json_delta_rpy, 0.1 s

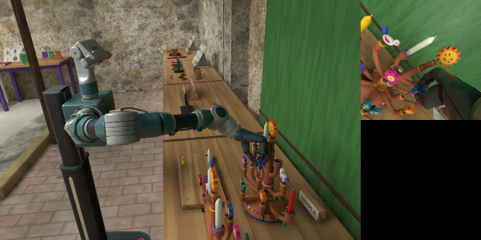R 727 -270 241, 25 -32 -91, 97 14 22, 6, tips 15 36 124, 23 58 125, 6 57 125, -10 43 56, -22 41 51. Base. Camera 525 -1064 759, -8 91 -40, 100 6 -6

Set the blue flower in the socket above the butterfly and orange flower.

{"arm": {"position": {"x": 0.6, "y": 0.3, "z": -4.8}, "rotation": {"roll": 0.0, "pitch": 0.0, "yaw": 0.2}, "grip": 0.00}}
